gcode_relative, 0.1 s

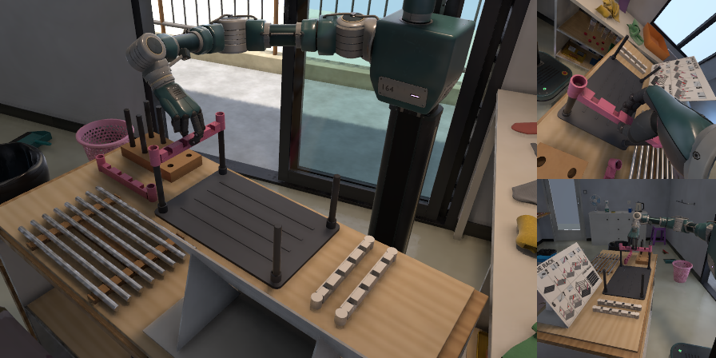R 532 -339 964, 1 2 -100, 1 100 2, 14, tips 16 33 123, 23 63 125, 7 63 125, -10 43 56, -22 42 51. Base. Camera 1190 411 1536, -65 -49 -58, -62 79 2

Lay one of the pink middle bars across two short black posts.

G91 G1 X0.1 Y-0.4 Z-3.3 A0.0 B0.0 C0.0 S0.0
